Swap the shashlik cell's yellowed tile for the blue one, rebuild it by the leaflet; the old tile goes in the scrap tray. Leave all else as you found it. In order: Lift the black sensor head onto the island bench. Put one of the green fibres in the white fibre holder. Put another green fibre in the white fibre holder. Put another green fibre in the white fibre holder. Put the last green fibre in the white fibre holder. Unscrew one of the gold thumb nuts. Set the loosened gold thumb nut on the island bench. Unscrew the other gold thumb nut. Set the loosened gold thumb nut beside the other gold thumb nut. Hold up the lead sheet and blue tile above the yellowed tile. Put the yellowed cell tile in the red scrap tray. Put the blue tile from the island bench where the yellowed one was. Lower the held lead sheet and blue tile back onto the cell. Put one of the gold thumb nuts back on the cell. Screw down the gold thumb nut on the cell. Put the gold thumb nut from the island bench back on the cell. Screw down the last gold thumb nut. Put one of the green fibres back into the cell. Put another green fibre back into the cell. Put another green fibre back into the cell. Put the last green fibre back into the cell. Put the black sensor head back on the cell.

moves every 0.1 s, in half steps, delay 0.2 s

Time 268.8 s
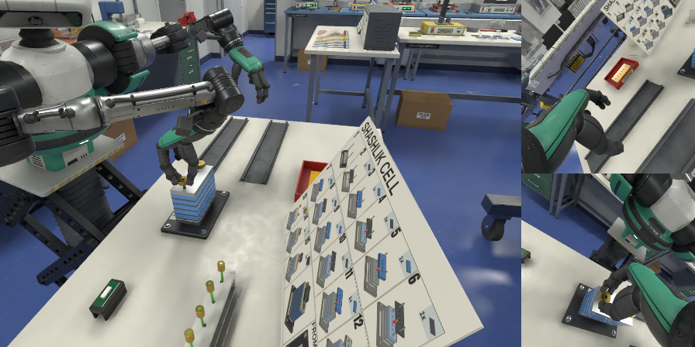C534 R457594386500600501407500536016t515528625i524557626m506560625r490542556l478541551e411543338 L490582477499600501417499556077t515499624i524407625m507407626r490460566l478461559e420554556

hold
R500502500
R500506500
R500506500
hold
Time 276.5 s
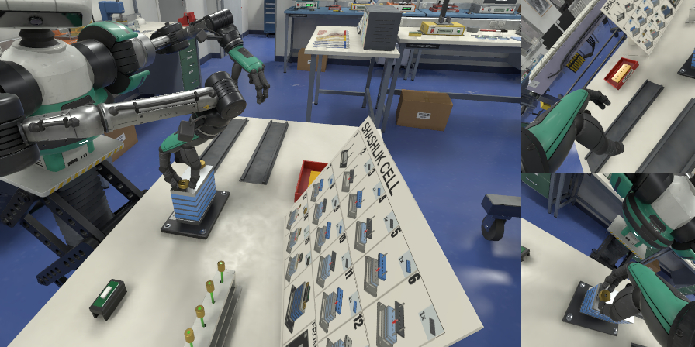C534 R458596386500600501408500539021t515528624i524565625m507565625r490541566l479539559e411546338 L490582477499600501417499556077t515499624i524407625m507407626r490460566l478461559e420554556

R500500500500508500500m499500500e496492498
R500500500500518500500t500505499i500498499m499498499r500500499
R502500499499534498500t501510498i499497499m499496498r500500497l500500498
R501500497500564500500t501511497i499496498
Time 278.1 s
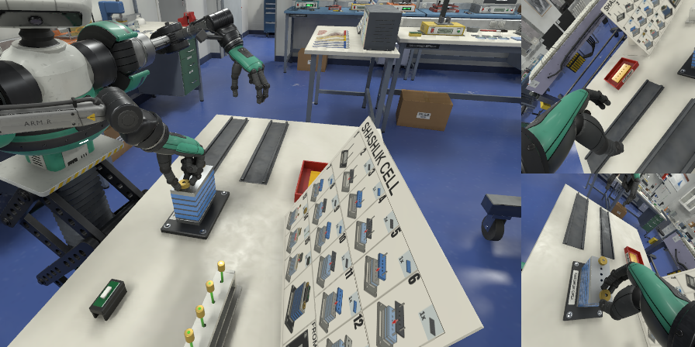C534 R458596386501600501575499566017t515531624i524562625m506563626r490541557l478541552e375532317 L489582477499600501417499556077t515499624i524407625m507407626r490460566l478461559e420554556

R498500501498584501500
R498500501498590501500e538454535
R498500501497596499500
R498500501497602499500e571452562
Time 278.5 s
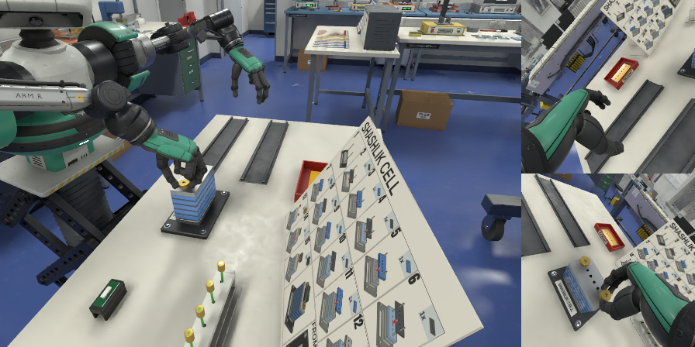C534 R458596386500600501599500513016t514531624i524562625m506563625r490542556l478542551e378522323 L490582477499600501417499556077t515499624i524407625m507407626r490460566l478461559e420554556

R499500503498606501500
R499500503498608501500e582466583
R499500503498608501500
R498500501497610502500e573490580
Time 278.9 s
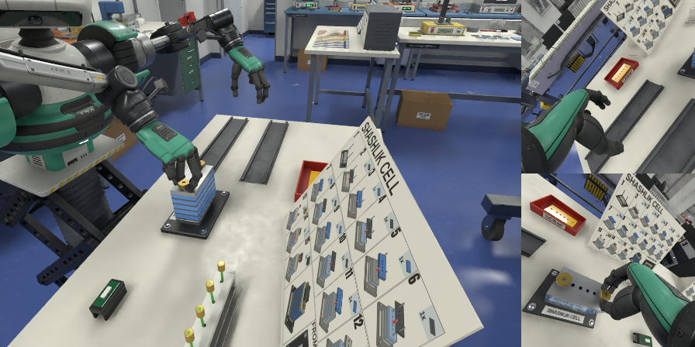C534 R458596386501600502583501444016t514531624i524562625m506563625r490542556l478542551e393514336 L490582477500600501417499556077t515499624i524407625m507407626r490460566l478461559e420554556

R498500501497610502500
R499500503498608501500
R499500503499608503500e549522550
R499500503499608503500
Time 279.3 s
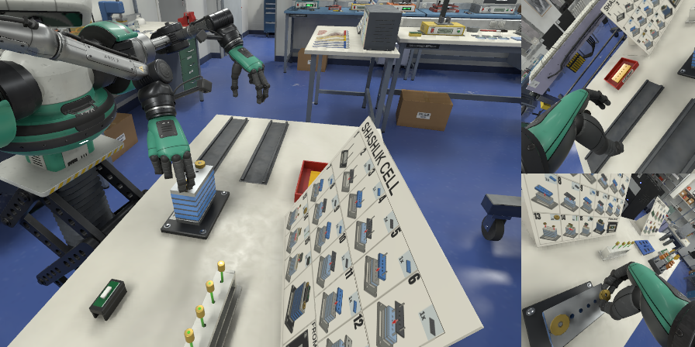C534 R458596387501600501519501402016t514531624i524562625m506563625r490542556l478542551e406515350 L490582477500600501417499556077t515499624i524407625m507407626r490460566l478461559e420554556

R499500503499588503500
R499500503500548500500
R498500501500514500500
hold
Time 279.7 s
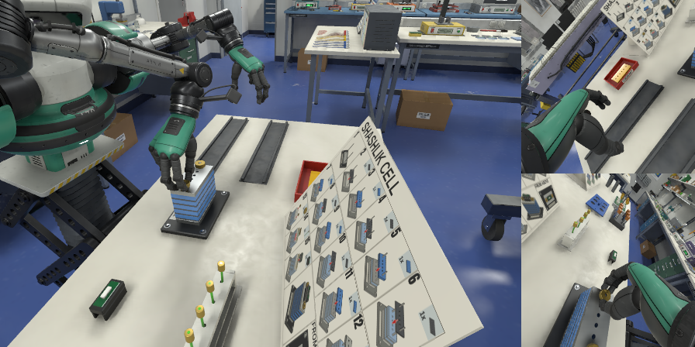C534 R458596387500600501453501412016t515531624i524562625m506563625r490542556l478542551e412519356 L490582477499600501417499556077t515499624i524407625m507407626r490460566l478461559e420554556

hold
R500500500500496500500t501505499i499497500m500496499
R500498500500490500500t500501500i500499500m500499500
R497498499500482500500t500499500i500501500m500501500e494492499
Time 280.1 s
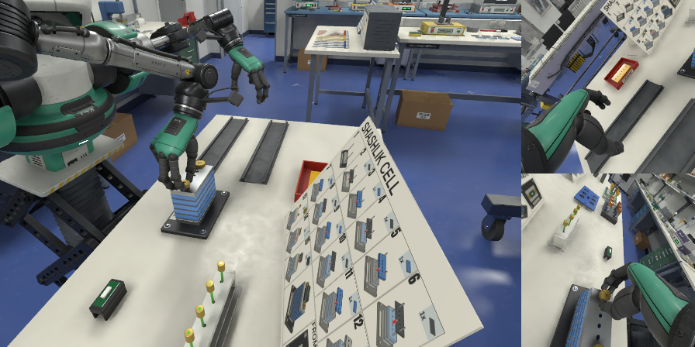C534 R458596387501600501452501412016t515531624i524562625m506563625r490542556l478542551e412519356 L489582477499600501417499556077t515499624i524407625m507407626r490460566l478461559e420554556

R497500499500470500500t500498500i500501500m500502500
R499500498500440500500t500498500i500502500m500502500
R500500500500410500500t499498500i500503500m500503500e468476475
R498498501500394500500t499496500i500505500m500504500r500499502l500499502
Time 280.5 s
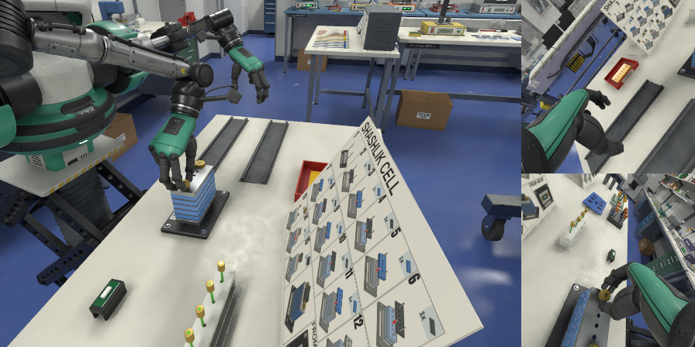C534 R458596387500600501468501405021t515528625i524563625m506565626r490542556l478542551e410517354 L490582477499600501417499556077t515499624i524407625m507407626r490460566l478461559e420554556

R497498499500392500500t500497500r500498506l500499503
R497498499500392500500e440492433
R499498498502392499500i499501500l501499505
R499498498502392499500r500500502l501499504e424512422
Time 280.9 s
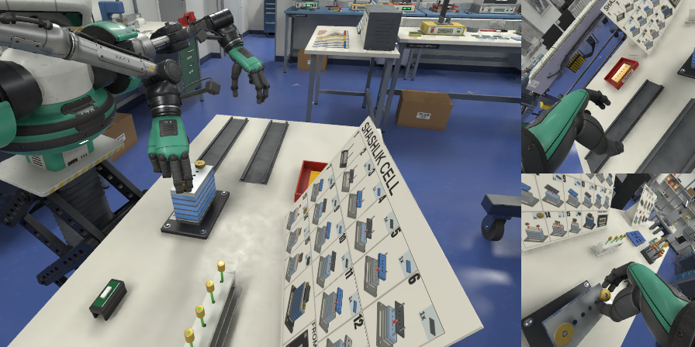C534 R458596386500600501541501409029t515525625i524568625m506569626r490540560l478541554e400514344 L489582477499600501417499556077t515499624i524407625m507407626r490460566l478461559e420554556

R499500498500392500500r500500502l501499504
R497500499500390500500r500500502e418536424
R499500498502392499500r500500502
R501498497503402498500r500500502l500500501e433542448
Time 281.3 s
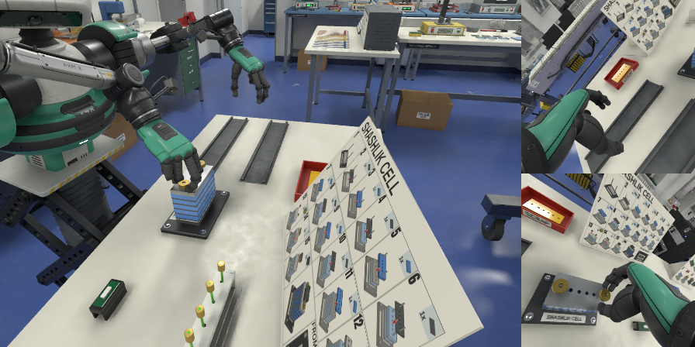C534 R457596386499600500597501474029t515525625i523569625m506569626r490540564l479539559e385518328 L489582477499600501417499556077t515499624i524407625m507407626r490460566l478461559e420554556

R501500497502412499500
R503500498502416499500
R503500498503418501500e490560473
R503498498503420501500
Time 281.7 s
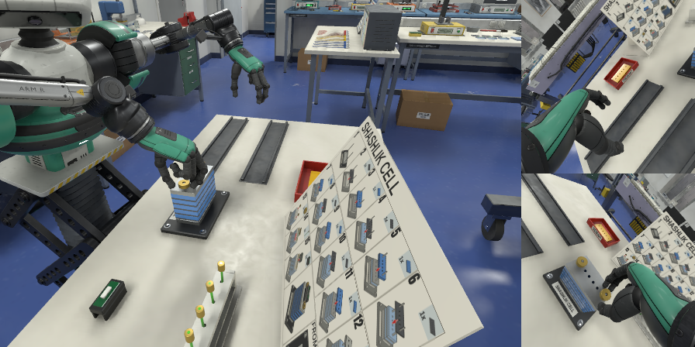C534 R457596386501600499595500533029t515524625i523569625m506569626r490540565l479539559e375526320 L489582477499600501417499556077t515499624i524407625m507407626r490460566l478461559e420554556

R501500497503418501500
R501500497503412501500
R502500499501406502500
R503500501501400502500
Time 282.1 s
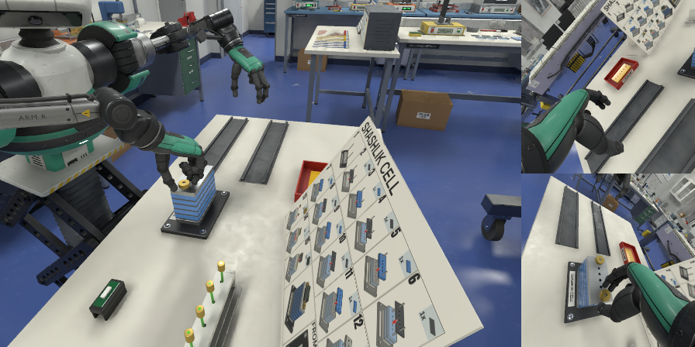C534 R458596385501600500560499580029t515524625i523569625m506569626r490540566l479539560e378538317 L489582477500600501417499556077t515499624i524407625m507407626r490460566l478461559e420554556

R501500502501394502500e577526530
R500500500501390502500
R501500502501390502500e586510553
R501500502501390502500
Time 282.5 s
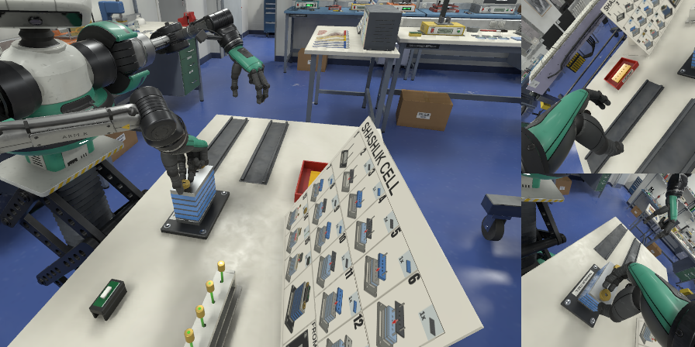C534 R458596385501600500492500600029t515524625i523569625m506569626r490540566l479539560e392544322 L489582477500600501417499556077t515499624i524407625m507407626r490460566l478461559e420554556

R501500502498390501500e578502565
R501502502498390501500
R501498502498408501500e554494558
R500498500498448501500
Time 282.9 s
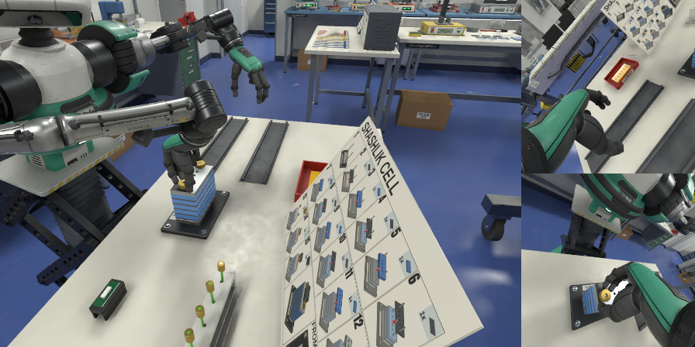C534 R458596386501600502424500565029t515524625i523569625m506569626r490540566l479539560e408545335 L489582477499600501417499556077t515499624i524407625m507407626r490460566l478461559e420554556

hold
R499500498497498499500
hold
hold
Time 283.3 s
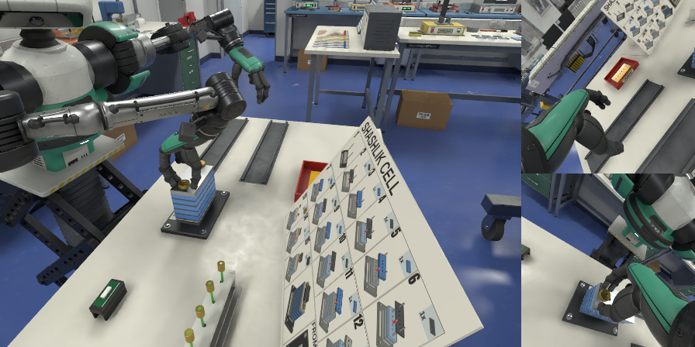C534 R458596386501600502407500537029t515524625i523569625m506569626r490540566l479539560e411544339 L489582477499600501417499556077t515499624i524407625m507407626r490460566l478461559e420554556

R500498500500502500500t500506500i500495500m500495500
R500498500500504500500m500494500
R500500500500506500500t500506500i500495500m500494500
R498500501500506500500t500505500i500494500m500494500
